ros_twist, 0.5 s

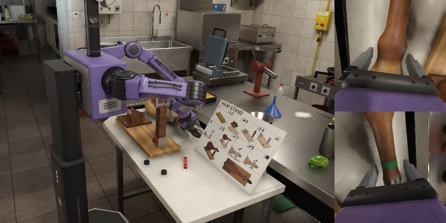R 544 -166 56, 58 14 -80, 81 -11 57, 71. L 569 -7 57, -6 -19 -98, -99 13 4, 91. Base. Camera -474 -1277 774, 56 74 -38, 81 -59 4

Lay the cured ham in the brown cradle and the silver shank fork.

right_twist: {linear: {x: 0.008, y: 0.002, z: -0.012}, angular: {x: 0.00, y: 0.00, z: 0.00}}
right_gripper: {position: 0.071}
left_twist: {linear: {x: -0.001, y: -0.002, z: -0.015}, angular: {x: 0.00, y: 0.00, z: 0.00}}
left_gripper: {position: 0.091}
cmd_vel: {linear: {x: 0.000, y: 0.000}, angular: {z: 0.000}}
